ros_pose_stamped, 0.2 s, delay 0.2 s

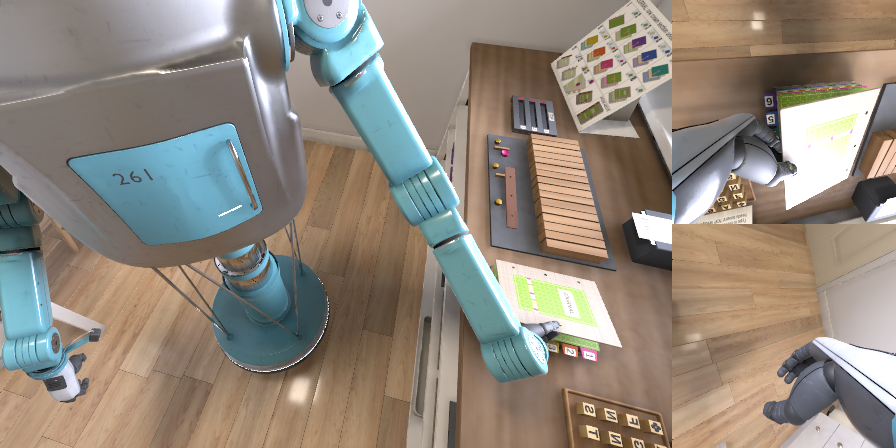R 145 -444 619, -51 -21 -84, 86 -24 -46, 40, tips 15 19 125, 21 74 125, 4 75 126. L 468 561 840, -5 99 -15, -11 14 98, 0, tips 15 -41 124, 22 -53 125, 5 -52 126. Base. Camera 475 108 1464, -51 19 -84, 35 94 0
right_pose: {position: {x: 0.1446, y: -0.4438, z: 0.6192}, orientation: {x: -0.738, y: -0.612, z: 0.272, w: 0.086}}
right_gripper: {position: 0.0400}
right_thumb: {thumb_x: 0.0149, thumb_y: 0.0194, thumb_z: 0.1246}
right_index: {index_x: 0.0211, index_y: 0.0742, index_z: 0.1253}
right_middle: {middle_x: 0.0041, middle_y: 0.0745, middle_z: 0.1256}
left_pose: {position: {x: 0.4676, y: 0.5613, z: 0.8397}, orientation: {x: -0.058, y: 0.755, z: 0.653, w: 0.015}}
left_gripper: {position: 0.0000}
left_thumb: {thumb_x: 0.0152, thumb_y: -0.0405, thumb_z: 0.1240}
left_index: {index_x: 0.0219, index_y: -0.0526, index_z: 0.1248}
left_middle: {middle_x: 0.0047, middle_y: -0.0519, middle_z: 0.1255}
base: {forward: 0.0000, left: 0.0000, turn_left: 0.000}

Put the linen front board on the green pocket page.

right_pose: {position: {x: 0.1443, y: -0.4440, z: 0.6191}, orientation: {x: -0.738, y: -0.612, z: 0.272, w: 0.086}}
right_gripper: {position: 0.0405}
right_thumb: {thumb_x: 0.0149, thumb_y: 0.0188, thumb_z: 0.1249}
right_index: {index_x: 0.0211, index_y: 0.0739, index_z: 0.1260}
right_middle: {middle_x: 0.0042, middle_y: 0.0747, middle_z: 0.1256}
left_pose: {position: {x: 0.4668, y: 0.5634, z: 0.8365}, orientation: {x: -0.061, y: 0.754, z: 0.654, w: 0.018}}
left_thumb: {thumb_x: 0.0159, thumb_y: -0.0699, thumb_z: 0.1098}
left_index: {index_x: 0.0193, index_y: -0.0347, index_z: 0.1158}
left_middle: {middle_x: 0.0050, middle_y: -0.0406, middle_z: 0.1195}
base: {forward: 0.0000, left: 0.0002, turn_left: 0.000}
